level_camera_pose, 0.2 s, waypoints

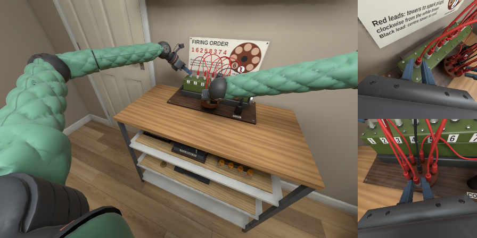R 172 372 624, 5 66 75, 100 0 -7, 21. L 66 294 835, 73 65 21, 27 0 -96, 21. Base. Camera 1304, 0 64 77, 100 0 0
R543593406505566575600500493021 L516573459573565521527500404021 B500500500

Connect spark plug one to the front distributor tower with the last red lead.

R543588401505566575600500493021 L511568456573566521527500404021 B500500499
